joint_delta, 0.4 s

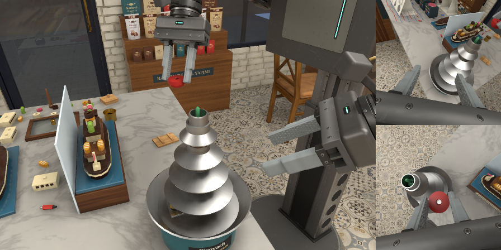R joints 116 8 -102 93 -60 5 -41, 586 30 395, 35 31 -88, 65 -76 -1, 38. L joints 107 72 -106 114 -33 9 -91, 568 312 368, 53 -62 -58, -76 -65 0, 68. Torso joints 822. Base. Camera 833 530 615, -41 -75 -53, -87 49 -2

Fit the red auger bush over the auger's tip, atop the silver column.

R499386510369504535471495 L500499500501500499501500 B500500500
